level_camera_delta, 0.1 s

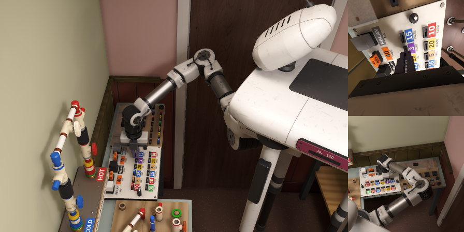R -150 1108 1006, 0 100 -1, 100 0 -3, 4. Base. Camera 1156, 1 66 75, 100 -1 0

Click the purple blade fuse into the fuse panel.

R500508501500500500496 B500500500
